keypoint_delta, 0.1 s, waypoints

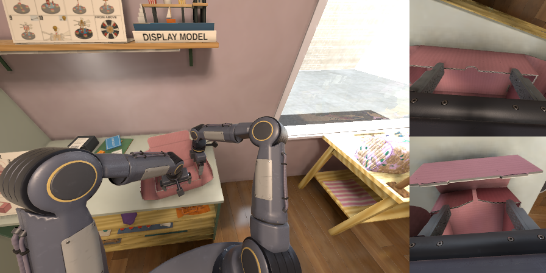R -40 621 481, -7 99 -11, 34 -8 -94, 92. L -136 622 366, -6 98 18, -95 0 -33, 110. Base. Head -18 40. Camera 708, 0 64 77, 100 0 0

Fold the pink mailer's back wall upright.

R506512481498496505494506513 L499509501502501497502501497 B500499500
